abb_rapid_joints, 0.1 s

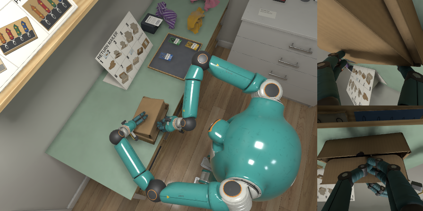R joints 106 29 -97 117 51 -82 28, 448 22 956, 66 0 -75, -1 100 -1, 0, tips 0 -2 143, 12 1 145, -12 0 144. L joints 66 34 -36 65 94 -76 -95, 583 54 944, 4 -70 -72, 58 60 -55, 113, tips 0 65 145, 12 -65 146, -12 -64 147. Torso joints 485. Base. Camera 228 366 2032, 23 -37 -90, -90 -43 -5
T_ROB_R: MoveAbsJ [106.5,29.2,-96.8,116.7,51.3,-82.1,28.2], vmax, fine, tool0;
T_ROB_R: g_MoveTo 0.0;
T_ROB_R: Set_thumb [0.0,-2.5,143.4];
T_ROB_R: Set_index [11.5,0.9,144.8];
T_ROB_R: Set_middle [-11.5,-0.5,144.1];
T_ROB_L: MoveAbsJ [65.7,34.2,-36.3,64.9,93.7,-75.6,-95.2], vmax, fine, tool0;
T_ROB_L: g_MoveTo 112.7;
T_ROB_L: Set_thumb [0.0,65.4,145.2];
T_ROB_L: Set_index [11.5,-65.1,146.3];
T_ROB_L: Set_middle [-11.5,-63.7,146.6];
Set_torso [484.6];
Set_base [0.0,0.0,0.0];

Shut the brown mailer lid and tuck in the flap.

T_ROB_R: MoveAbsJ [105.8,28.6,-97.2,117.1,50.2,-82.6,29.3], vmax, fine, tool0;
T_ROB_R: Set_thumb [0.0,15.1,132.7];
T_ROB_R: Set_index [11.5,-13.2,137.1];
T_ROB_R: Set_middle [-11.5,-13.6,136.8];
T_ROB_L: MoveAbsJ [66.5,34.5,-38.2,66.8,91.4,-76.2,-95.7], vmax, fine, tool0;
T_ROB_L: g_MoveTo 109.3;
T_ROB_L: Set_thumb [0.0,62.4,145.9];
T_ROB_L: Set_index [11.5,-63.6,146.2];
T_ROB_L: Set_middle [-11.5,-64.2,146.2];
Set_base [0.1,-0.1,0.0];
